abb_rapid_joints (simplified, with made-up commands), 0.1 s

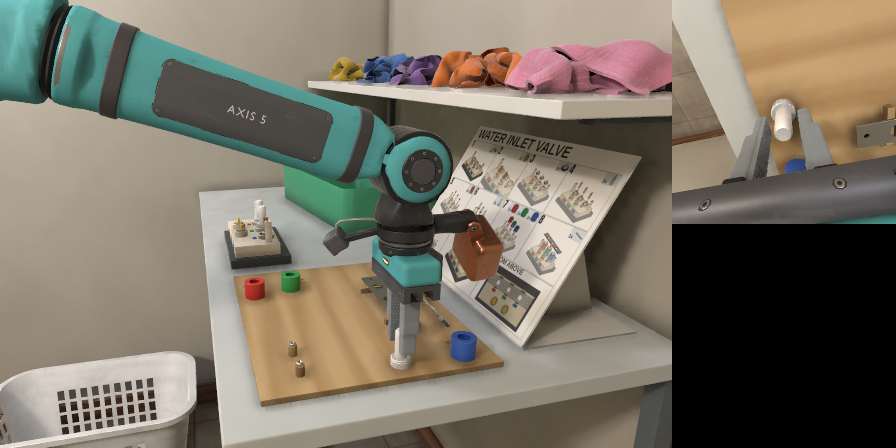R joints 19 12 97 0 71 0, 728 -228 48, 0 0 -100, 32 95 0, 28. Camera 323 -680 376, 54 80 -28, 83 -56 -1
MoveAbsJ [18.9,12.0,97.1,0.0,70.6,0.1], v10, fine, tool0;
g_MoveTo 27.8;

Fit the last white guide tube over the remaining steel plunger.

MoveAbsJ [18.9,12.1,97.0,0.0,70.7,0.1], v10, fine, tool0;
g_MoveTo 0.0;
